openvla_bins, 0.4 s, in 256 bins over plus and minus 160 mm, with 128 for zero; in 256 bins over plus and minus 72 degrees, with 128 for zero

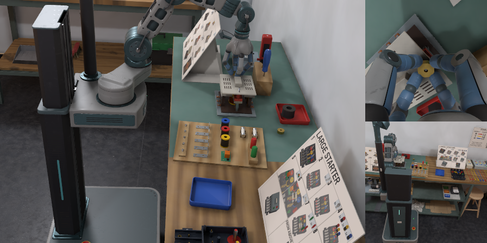R 228 -212 1948, -6 83 56, 100 1 10, 23, tips 0 -21 158, 21 0 157, 0 21 158, -22 0 157. Base. Camera 1017, 6 -83 -55

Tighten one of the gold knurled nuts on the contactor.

128 128 128 130 100 109 50 128 124 129 133 128 129 128 134 129 123 128 129 128 128 128
